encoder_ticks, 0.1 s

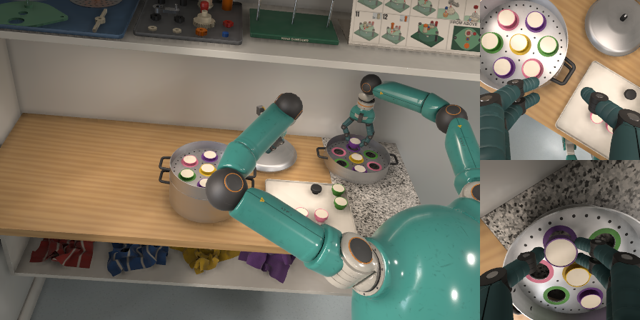R joints 121 63 -97 59 -70 86 -16, 642 -327 64, -1 0 -100, -81 -58 1, 37, tips 0 -28 145, 12 26 146, -12 27 147. L joints 135 79 -77 111 -83 89 -28, 526 199 239, 42 -1 -91, -2 -100 0, 53, tips 0 36 145, 12 -34 146, -12 -34 147. Torso joints 390. Base. Camera -405 895 1097, 65 -45 -61, -50 -86 10
3423,2765,947,2716,1247,3022,1862,37,0,-28,145,12,26,146,-12,27,147,3583,2945,1177,3311,1102,3066,1726,53,0,36,145,12,-34,146,-12,-34,147,390,0,0,2048

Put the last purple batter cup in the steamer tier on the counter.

3424,2766,946,2722,1243,3018,1868,23,0,-21,143,12,22,145,-12,21,146,3582,2945,1177,3311,1102,3066,1725,53,0,36,145,12,-35,146,-12,-35,147,390,0,0,2048
